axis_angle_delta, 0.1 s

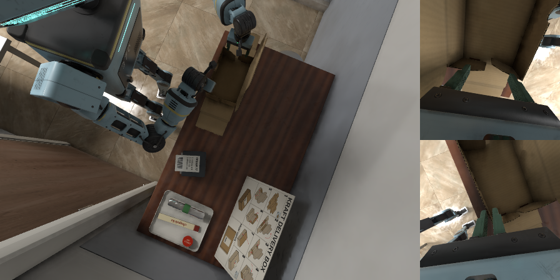R 402 9 106, 19 31 -93, 95 -28 10, 13. L 491 209 88, 1 -4 -100, -99 11 -1, 84. Base. Camera 504 -337 1127, -2 9 -100, 96 28 0

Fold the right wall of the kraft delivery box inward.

right position: 0.8 -6.1 -0.2; rotation: -0.05 0.05 -1.00 15.5
left position: -0.1 -0.1 -1.4; rotation: 0.08 1.00 0.04 0.5; gripper: 8.5
